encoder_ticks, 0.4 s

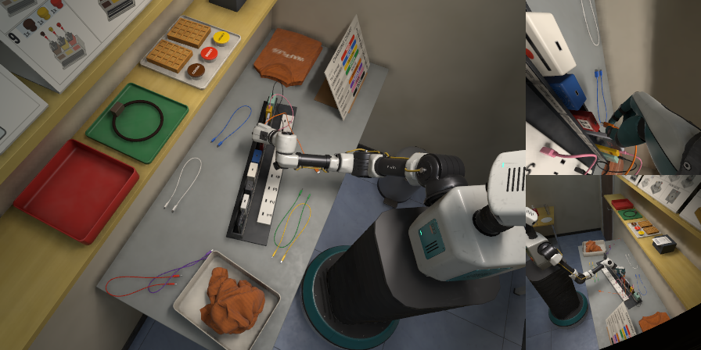R joints 15 32 79 -14 -63 5, 476 -590 139, -16 -64 -75, 96 -26 1, 0, tips 16 40 124, 16 57 125, 7 44 65, -10 43 58, -21 41 52. Torso joints 441. Base. Camera 562 215 1352, -5 -45 -89, -100 7 2
2217,2409,2949,1891,1333,2100,0,16,40,124,16,57,125,7,44,65,-10,43,58,-21,41,52,441,0,0,2048

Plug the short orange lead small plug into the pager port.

2212,2394,2928,1845,1361,2111,0,17,49,121,18,46,122,7,45,63,-10,43,57,-21,42,51,441,0,0,2048
